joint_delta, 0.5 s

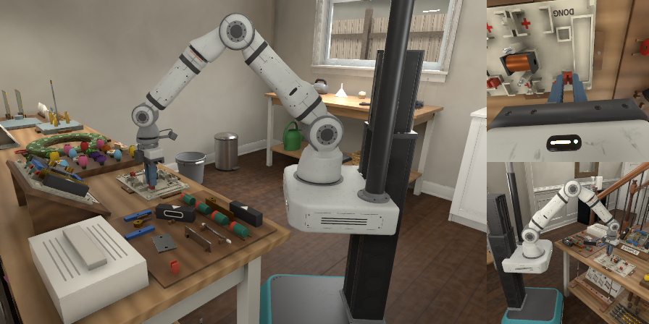R joints -5 38 98 0 43 -41, 617 51 36, 0 1 -100, -71 70 0, 15. Torso joints 406. Base. Camera 257 1040 459, 5 -94 -33, -100 -6 0

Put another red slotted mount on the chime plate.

R501506499500497499485 B500500500
